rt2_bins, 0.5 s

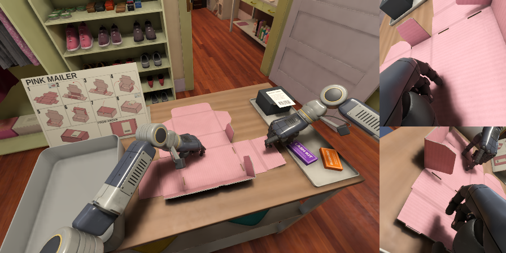R 487 -179 36, 0 11 -99, -4 99 11, 28, tips 16 17 107, 16 77 108, 6 44 75, -10 40 66, -22 39 60. L 511 139 16, 0 0 -100, -38 92 0, 48, tips 15 -4 123, 15 -89 124, 6 -44 74, -10 -40 66, -22 -39 60. Base. Camera 154 183 584, 68 -8 -73, -18 -98 -5

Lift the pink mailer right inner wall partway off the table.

0 127 132 101 126 128 128 180 128 128 128 128 128 128 128 128 128 128 128 128 128 128 128 127 128 128 128 128 128 168 128 128 128 128 129 128 128 128 128 128 128 128 128 128 128 128 128 128
